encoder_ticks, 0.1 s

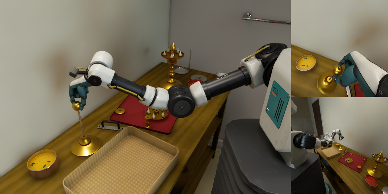R joints 63 -4 58 -15 -80 42, 729 -215 229, 16 22 -96, 80 -60 0, 19, tips 16 23 124, 15 69 125, 7 45 62, -10 43 55, -22 42 51. Torso joints 321. Base. Camera 423 505 728, 4 -84 -54, -100 -3 -2
2761,2000,2708,1879,1141,2530,19,16,23,124,15,69,125,7,45,62,-10,43,55,-22,42,51,321,0,0,2048

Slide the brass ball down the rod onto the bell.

2721,2001,2694,1875,1194,2542,4,18,39,121,17,54,121,7,44,63,-10,43,56,-21,41,51,321,0,0,2048
